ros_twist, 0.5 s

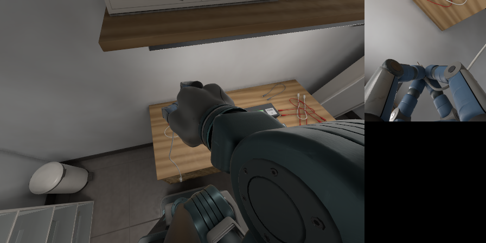R -5 410 455, -13 75 -65, -99 -8 10, 5, tips 0 -12 155, 12 0 158, 0 12 157, -11 0 158. Base. Head 78 60. Camera -46 228 698, 10 49 -87, 98 -21 0

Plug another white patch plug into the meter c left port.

twist: {linear: {x: 0.000, y: 0.000, z: 0.000}, angular: {x: 0.00, y: 0.00, z: 0.00}}
gripper: {position: 0.000}
thumb: {thumb_x: 0.000, thumb_y: 0.000, thumb_z: 0.000}
index: {index_x: 0.000, index_y: 0.000, index_z: 0.000}
middle: {middle_x: 0.000, middle_y: 0.000, middle_z: 0.000}
ring: {ring_x: 0.000, ring_y: 0.000, ring_z: 0.000}
cmd_vel: {linear: {x: 0.000, y: 0.000}, angular: {z: 0.000}}
head: {pan: 0.00, tilt: 0.00}
